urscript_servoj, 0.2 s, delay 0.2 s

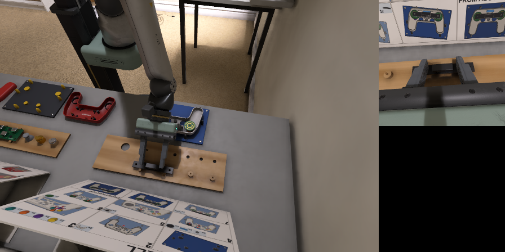R joints 51 41 2 118 -126 42 -22, 330 -517 47, 1 -82 -57, -100 -2 0, 50. Torso joints 443. Base. Camera 489 -742 615, -11 54 -83, 98 20 0
servoj([0.8874, 0.7092, 0.0329, 2.0664, -2.1983, 0.7243, -0.3823])
rq_move(139)
set_torso([0.443])
set_base([0.000, 0.000, 0.0000])

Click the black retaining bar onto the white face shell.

servoj([0.8891, 0.7317, 0.0350, 2.0605, -2.2152, 0.7362, -0.3615])
